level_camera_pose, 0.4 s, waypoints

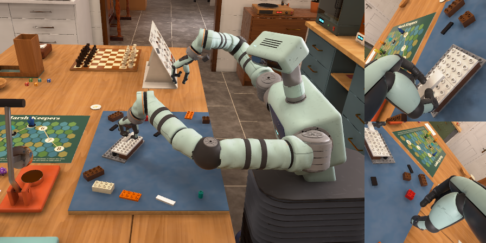R 7 566 1327, 0 100 0, -100 0 -4, 11, tips 13 23 104, 13 56 105, 5 37 63. L -171 682 1057, 5 100 2, 88 -4 -48, 5, tips 15 -27 90, 15 -51 91, 5 -38 53. Base. Camera 775, 2 50 87, 100 -3 0
R502641582500600500400500496011t500500500i500500500m500500500 L457670514505600502588496452005t500500500i500500500m500500500 B500500500

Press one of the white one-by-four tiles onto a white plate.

R502641582500600500400500496012 L451676531506600503592496462000t500493497i501507496
